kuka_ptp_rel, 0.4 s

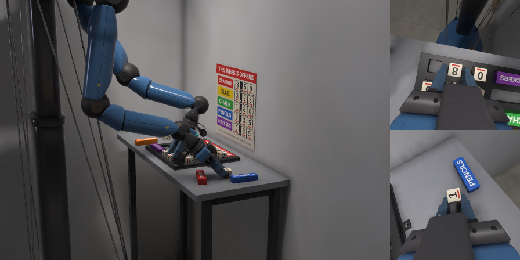R joints 9 -17 92 -16 -33 22, 454 -312 25, 65 -26 -71, -37 -93 0, 29. L joints -36 25 51 18 -101 -144, 360 -73 38, -51 0 -86, 0 100 0, 39. Torso joints 841. Base. Camera -440 -1949 663, 42 87 -25, 90 -43 1

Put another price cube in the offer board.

R: PTP_REL {A1 -0.34, A2 -1.91, A3 7.67, A4 2.35, A5 -5.55, A6 -2.17}
R: GRIP(24.1)
L: PTP_REL {A1 2.28, A2 -2.92, A3 10.63, A4 -0.89, A5 -7.54, A6 2.50}
